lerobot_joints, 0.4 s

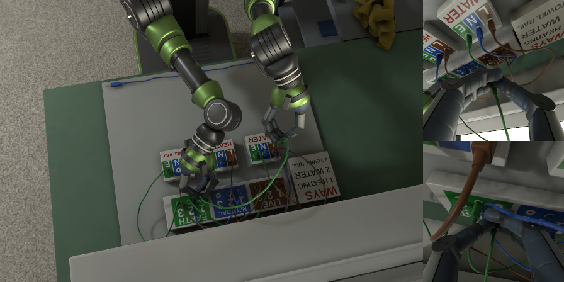R joints -22 35 60 120 76 118, 778 -86 72, 61 -8 -79, -15 96 -22, 0, tips 0 -6 143, 12 -3 142, -12 12 147. L joints -13 16 106 145 70 74, 688 139 164, 58 -19 -79, 55 81 21, 0, tips 0 9 145, 12 3 142, -12 -10 146. Torso joints 547. Base. Camera 899 -114 992, -27 9 -96, 20 98 4
{"right_j1.pos": -22.0, "right_j2.pos": 35.0, "right_j3.pos": 59.6, "right_j4.pos": 119.7, "right_j5.pos": 76.5, "right_j6.pos": 118.3, "right_grip.pos": 0, "right_thumb_x.pos": 0.0, "right_thumb_y.pos": -6.5, "right_thumb_z.pos": 143.4, "right_index_x.pos": 11.5, "right_index_y.pos": -2.9, "right_index_z.pos": 142.2, "right_middle_x.pos": -11.5, "right_middle_y.pos": 12.2, "right_middle_z.pos": 147.0, "left_j1.pos": -12.6, "left_j2.pos": 15.6, "left_j3.pos": 106.5, "left_j4.pos": 144.9, "left_j5.pos": 69.9, "left_j6.pos": 74.3, "left_grip.pos": 0, "left_thumb_x.pos": 0.0, "left_thumb_y.pos": 8.6, "left_thumb_z.pos": 144.9, "left_index_x.pos": 11.5, "left_index_y.pos": 2.9, "left_index_z.pos": 142.0, "left_middle_x.pos": -11.5, "left_middle_y.pos": -10.3, "left_middle_z.pos": 145.9, "t1.pos": 546.8, "forward.pos": 0.0, "left.pos": 0.0, "turn_left.pos": 0.0}

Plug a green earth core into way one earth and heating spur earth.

{"right_j1.pos": -21.9, "right_j2.pos": 35.1, "right_j3.pos": 58.9, "right_j4.pos": 119.6, "right_j5.pos": 76.1, "right_j6.pos": 118.8, "right_grip.pos": 0, "right_thumb_x.pos": 0.0, "right_thumb_y.pos": 9.2, "right_thumb_z.pos": 134.9, "right_index_x.pos": 11.5, "right_index_y.pos": -8.7, "right_index_z.pos": 139.9, "right_middle_x.pos": -11.5, "right_middle_y.pos": -6.7, "right_middle_z.pos": 139.0, "left_j1.pos": -12.6, "left_j2.pos": 15.6, "left_j3.pos": 106.5, "left_j4.pos": 144.9, "left_j5.pos": 69.9, "left_j6.pos": 74.3, "left_grip.pos": 0, "left_thumb_x.pos": 0.0, "left_thumb_y.pos": -2.2, "left_thumb_z.pos": 140.3, "left_index_x.pos": 11.5, "left_index_y.pos": 5.6, "left_index_z.pos": 140.1, "left_middle_x.pos": -11.5, "left_middle_y.pos": 11.0, "left_middle_z.pos": 135.0, "t1.pos": 546.7, "forward.pos": -0.1, "left.pos": 0.0, "turn_left.pos": 0.0}
